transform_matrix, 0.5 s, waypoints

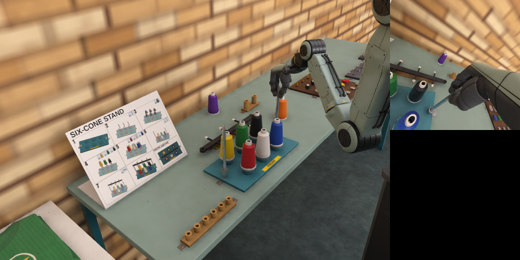R 565 -15 1046, 9 0 -100, 99 5 9, 0, tips 20 45 148, 31 67 150, 8 63 149, -13 51 68. Base. Camera -510 750 1667, 81 -29 -52, -37 -93 -7
matrix: -0.048 0.995 0.089 0.565 0.999 0.048 0.003 -0.015 -0.001 0.089 -0.996 1.046; gripper: 0.000; thumb: 0.020 0.045 0.148; index: 0.031 0.067 0.150; middle: 0.008 0.063 0.149; ring: -0.013 0.051 0.068
base: 0.000 0.000 0.000

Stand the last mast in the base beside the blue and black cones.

matrix: -0.048 0.995 0.090 0.566 0.999 0.047 0.003 -0.014 -0.001 0.090 -0.996 1.033; thumb: 0.020 0.054 0.146; index: 0.030 0.061 0.148; middle: 0.008 0.061 0.149; ring: -0.013 0.050 0.068
